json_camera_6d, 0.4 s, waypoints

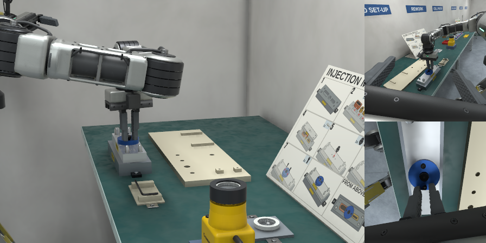R -133 35 1512, 0 97 24, 92 -10 39, 15. L -411 -258 1701, 75 22 -62, -63 51 -59, 110. Base. Camera 471, 0 -97 -24
{"right": {"position": [-0.133, 0.035, 1.512], "rotation": [-0.403, -0.216, 0.889, 0.915, -0.100, 0.390], "gripper": 0.015}, "left": {"position": [-0.411, -0.258, 1.701], "rotation": [-0.185, -0.833, -0.521, -0.631, 0.507, -0.587], "gripper": 0.110}, "base": [0.000, 0.000, 0.000]}

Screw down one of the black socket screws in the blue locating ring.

{"right": {"position": [-0.130, 0.035, 1.514], "rotation": [-0.788, -0.144, 0.598, 0.615, -0.192, 0.764], "gripper": 0.000}, "left": {"position": [-0.411, -0.258, 1.701], "rotation": [-0.185, -0.833, -0.522, -0.631, 0.507, -0.587], "gripper": 0.110}, "base": [0.000, 0.000, 0.000]}
